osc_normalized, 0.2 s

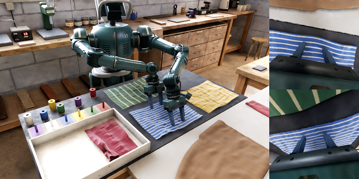R 493 154 19, 30 9 -95, -30 95 0, 58. L 655 207 19, 38 12 -92, 29 -96 0, 58. Base. Camera 1353 -223 651, -83 24 -50, 27 96 2

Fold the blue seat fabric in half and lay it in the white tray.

[0.000, 0.000, -0.011, 0.000, 0.000, 0.000, -0.05, 0.000, 0.000, -0.012, 0.000, 0.000, 0.000, -0.05, 0.000, 0.000, 0.000]
